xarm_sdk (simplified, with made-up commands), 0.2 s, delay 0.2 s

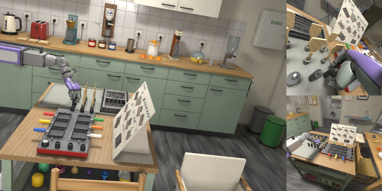R 668 -287 923, 0 0 -100, 57 -82 0, 32, tips 15 24 122, 24 71 123, 7 71 122, -9 32 79, -18 32 70. Base. Camera 460 -1836 1580, 36 87 -34, 93 -32 17
arm.set_servo_cartesian([668.2, -287.2, 922.8, 180.0, 0.1, 35.1])
arm.set_gripper_position(293)
arm.move_thumb(15.5, 24.1, 121.8)
arm.move_index(23.8, 71.1, 123.1)
arm.move_middle(6.7, 71.3, 122.4)
arm.move_ring(-8.7, 31.6, 78.6)
arm.move_little(-18.2, 32.5, 70.2)
base.move(0.0, 0.0, 0.0)

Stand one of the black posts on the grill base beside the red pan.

arm.set_servo_cartesian([668.0, -287.6, 916.0, 180.0, 0.1, 35.0])
arm.set_gripper_position(290)
arm.move_thumb(15.4, 24.3, 121.8)
arm.move_index(23.8, 69.5, 123.1)
arm.move_middle(6.8, 71.1, 122.5)
arm.move_ring(-8.7, 31.4, 78.2)
arm.move_little(-18.0, 32.7, 70.8)
base.move(0.0, 0.2, 0.0)
